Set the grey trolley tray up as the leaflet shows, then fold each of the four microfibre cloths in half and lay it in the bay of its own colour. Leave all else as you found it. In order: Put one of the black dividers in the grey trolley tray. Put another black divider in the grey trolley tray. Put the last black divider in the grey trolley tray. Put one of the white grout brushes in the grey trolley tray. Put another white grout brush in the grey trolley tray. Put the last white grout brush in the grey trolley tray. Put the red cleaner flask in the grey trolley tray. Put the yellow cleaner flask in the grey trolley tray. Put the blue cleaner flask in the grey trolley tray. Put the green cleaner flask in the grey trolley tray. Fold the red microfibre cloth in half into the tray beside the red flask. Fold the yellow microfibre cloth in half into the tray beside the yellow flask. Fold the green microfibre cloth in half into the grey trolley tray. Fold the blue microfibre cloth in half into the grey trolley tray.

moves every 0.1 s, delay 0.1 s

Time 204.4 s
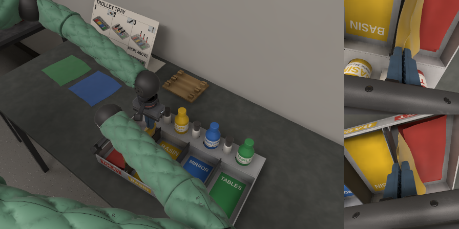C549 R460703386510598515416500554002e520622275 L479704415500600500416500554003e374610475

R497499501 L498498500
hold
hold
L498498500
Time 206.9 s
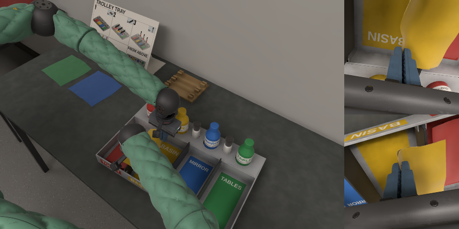C549 R473713378501598520416490554002e517618257 L492714407492600505416490554003e390617459

R507508494501499502500 L507508494502500502500
R507507494502500502500 L506507495502500502500
R506507495502500502500 L506507495501500502500
R505506496 L506506495501500502500
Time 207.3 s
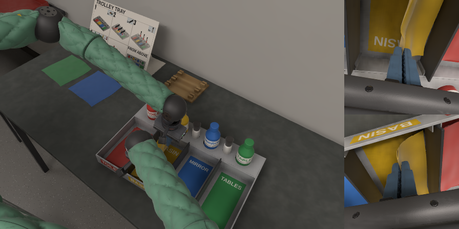C549 R477717376498597522417486553002e516618252 L495718404488599507417486553003e395619453

R504506496501500501500 L505506496
R504506496 L504505496501500500500
R504506496500500501500 L503505497
R504505497 L503505497
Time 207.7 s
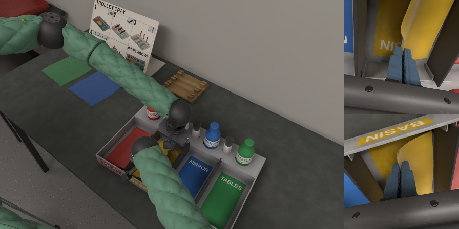C549 R479720374497597523417484553002e515618250 L498721403486599508417484553003e397622449

R503505497 L504505497
R503505497 L504505497501500501500
R503506497501500500500 L503505496
R504506497 L503505496e510507484
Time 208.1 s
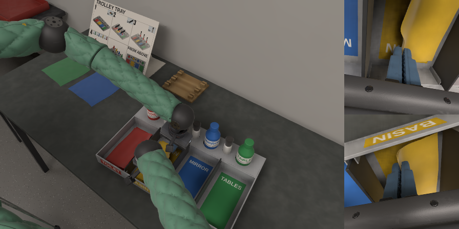C549 R481723373496597523417484553002e515618249 L500724401485599509417483553003e400624445

R503505496e501499502 L503505497
R502504497 L502504498
R501502498500500501500 L501502498
R500501499 L500501499
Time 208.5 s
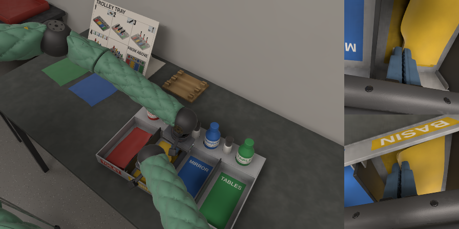C549 R483726372496597524417483553002e515618249 L502726400485599509417483553003e401625443

hold
hold
hold
R498498499500500499520 L498498500500500500519
hold
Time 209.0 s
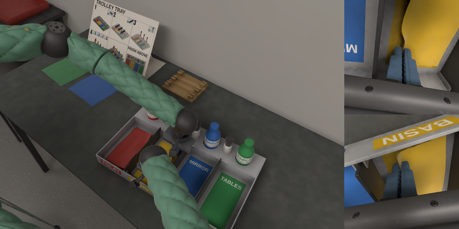C549 R483726372495597524417483553002e515617249 L502727400485599509417483553003e401625443

hold
R499499500
hold
hold
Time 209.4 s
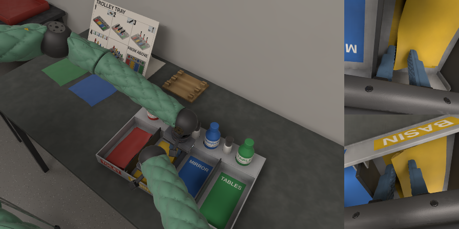C549 R483726372496597524417483553022e515618249 L502727400485599509417483553022e401625443

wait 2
R499495500 L499495499
R499491499 L500491499
R500487498 L501487499
R500485498 L501485498
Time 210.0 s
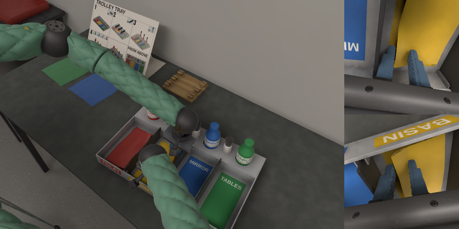C549 R484723371496597524417483553022e515616248 L502724400485598509417483553022e401624443

R501484499 L501484498
R501483499 L500483499
R500479499 L500480500
R499475499499500498500 L500475500499500499500e503490499
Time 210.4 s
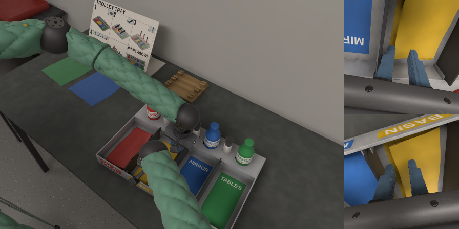C549 R485716371496597524417483553022e514614245 L503718400485599509417483553022e401620444

R498470500498500497500 L499471499498500497500e500487504
R497466501497500496500 L497467500498500496500e497487508
R493466504497500496500 L494466503498499496500e493487512
R488470508497500496500 L490468507497500497500e490488515
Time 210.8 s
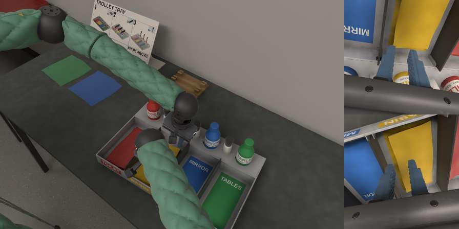C549 R484704371500598521416489554022e514610245 L503705400490599506416488553022e398613450

R478478516 L481476514498500497500
R468488523499500498500 L472486520498501498500
R462495527499501498500e511515546 L464494526
R458498530e511515553 L460497530499501499500
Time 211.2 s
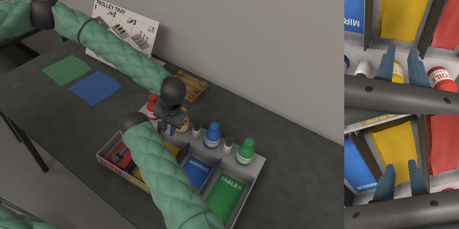C549 R472698380504598519416493554022e518614258 L492699408493600504416492554022e388608463

R457499530499501499500 L458499530
R457499529499501499500 L458499529499501499500e465499529
R456499530499501499500 L458498529499501499500e464496528
R458498530499501499500 L459497529499501499500e465498525
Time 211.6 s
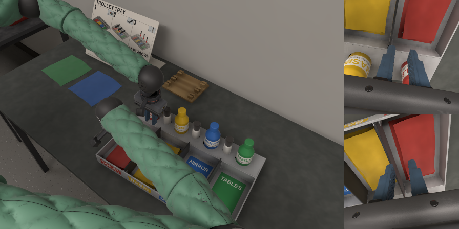C549 R455698393506598517417495556022e521621281 L475699420496600503417495556022e371606477

R456499531499501499500 L457499530e461502525
R458499530 L459499530499501499500e461501523
R456499531500501498500 L458499531e460499522
R457499530 L458498530499501499500e458498521
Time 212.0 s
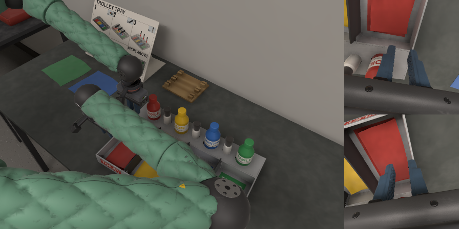C549 R437698406508598516418497557022e519628308 L458699434497600502418497557022e353604488

R458498530499501499500 L459499529e459502518
R458498531499501499500 L459498531499500499500e457500517
R460499532 L461499532499501499500e457500515
R461500534500500499500 L461499534499501499500e455499514
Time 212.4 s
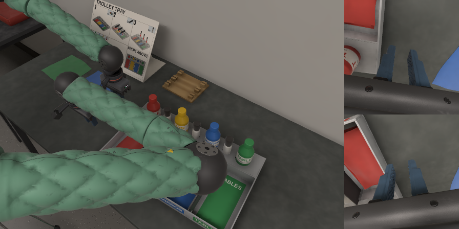C549 R420698419509598515419499558022e512634333 L441699447499600500418499558022e333602496

R463499536500501499500 L463499534e459499511
R463499537500501499500 L465499536500501500500
R465499538500501499500 L466499538500502500500
R466500540500502500500e471507547 L467500539e461500506
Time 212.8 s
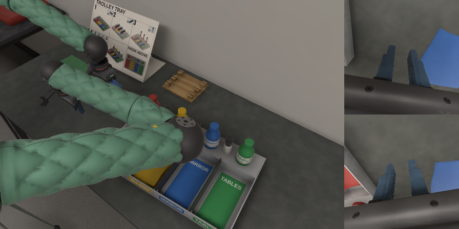C549 R405698435511598514419501559022e501638355 L426699462500600500419500559022e314601501

R468500541e471505544 L469500540500501500500e465499503
R470499541501501500500e470504541 L471499541500502500500e467499503
R471500540501501500500e469505538 L471500540e469501502
R471499542501502500500e467505537 L472500541501502500500e471501502
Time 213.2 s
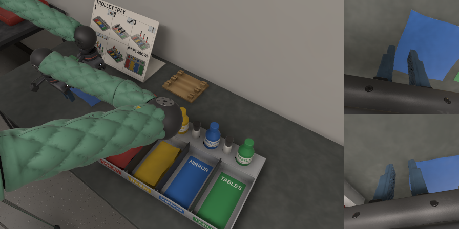C549 R392699453511598514421501561022e488640373 L413699480500600499421501561022e297599503

R472500541e466504536 L473500541e473502500
R471500542501501500500e465502535 L472499542500501500500e474502500
R472500542501502500500e463502534 L472499541500501501500e476502499
R472499541e462502532 L473500541501502501500e479502499
